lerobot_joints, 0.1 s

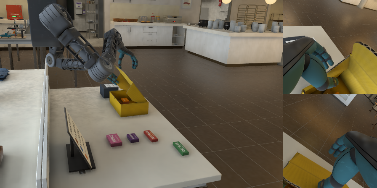R joints 40 17 -64 118 14 -98 60, 433 35 265, -1 0 -100, 98 18 -1, 71, tips 15 4 124, 21 90 125, 3 90 126, -13 91 122. L joints -17 15 -44 121 -53 -82 147, 386 113 147, 74 -25 -62, -19 -97 16, 31, tips 15 -24 124, 22 -70 125, 5 -69 125, -13 -68 122. Torso joints 493. Base. Camera 199 -1589 636, 19 93 -32, 98 -19 4
{"right_j1.pos": 40.3, "right_j2.pos": 17.3, "right_j3.pos": -63.9, "right_j4.pos": 118.4, "right_j5.pos": 14.1, "right_j6.pos": -98.4, "right_j7.pos": 59.5, "right_grip.pos": 74, "right_thumb_x.pos": 15.4, "right_thumb_y.pos": 4.0, "right_thumb_z.pos": 124.3, "right_index_x.pos": 20.8, "right_index_y.pos": 90.4, "right_index_z.pos": 125.1, "right_middle_x.pos": 3.5, "right_middle_y.pos": 90.4, "right_middle_z.pos": 125.6, "right_ring_x.pos": -12.8, "right_ring_y.pos": 91.4, "right_ring_z.pos": 121.6, "left_j1.pos": -17.4, "left_j2.pos": 15.5, "left_j3.pos": -43.9, "left_j4.pos": 121.0, "left_j5.pos": -52.8, "left_j6.pos": -82.2, "left_j7.pos": 146.6, "left_grip.pos": 32, "left_thumb_x.pos": 15.3, "left_thumb_y.pos": -23.8, "left_thumb_z.pos": 124.3, "left_index_x.pos": 21.5, "left_index_y.pos": -70.1, "left_index_z.pos": 125.1, "left_middle_x.pos": 4.6, "left_middle_y.pos": -69.4, "left_middle_z.pos": 124.9, "left_ring_x.pos": -12.5, "left_ring_y.pos": -68.4, "left_ring_z.pos": 121.6, "t1.pos": 493.2, "forward.pos": 0.0, "left.pos": 0.0, "turn_left.pos": 0.0}

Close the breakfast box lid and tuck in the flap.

{"right_j1.pos": 40.0, "right_j2.pos": 17.5, "right_j3.pos": -64.3, "right_j4.pos": 118.6, "right_j5.pos": 13.7, "right_j6.pos": -98.3, "right_j7.pos": 59.8, "right_grip.pos": 76, "right_thumb_x.pos": 14.8, "right_thumb_y.pos": 2.7, "right_thumb_z.pos": 124.1, "right_index_x.pos": 20.7, "right_index_y.pos": 90.6, "right_index_z.pos": 125.1, "right_middle_x.pos": 3.5, "right_middle_y.pos": 90.5, "right_middle_z.pos": 125.6, "right_ring_x.pos": -12.7, "right_ring_y.pos": 90.6, "right_ring_z.pos": 121.3, "left_j1.pos": -19.6, "left_j2.pos": 16.5, "left_j3.pos": -44.9, "left_j4.pos": 124.4, "left_j5.pos": -54.1, "left_j6.pos": -83.3, "left_j7.pos": 145.8, "left_grip.pos": 32, "left_thumb_x.pos": 15.1, "left_thumb_y.pos": -23.8, "left_thumb_z.pos": 124.4, "left_index_x.pos": 21.5, "left_index_y.pos": -69.5, "left_index_z.pos": 125.1, "left_middle_x.pos": 3.7, "left_middle_y.pos": -69.4, "left_middle_z.pos": 124.9, "left_ring_x.pos": -12.5, "left_ring_y.pos": -68.7, "left_ring_z.pos": 121.5, "t1.pos": 493.2, "forward.pos": -0.2, "left.pos": 0.0, "turn_left.pos": 0.0}
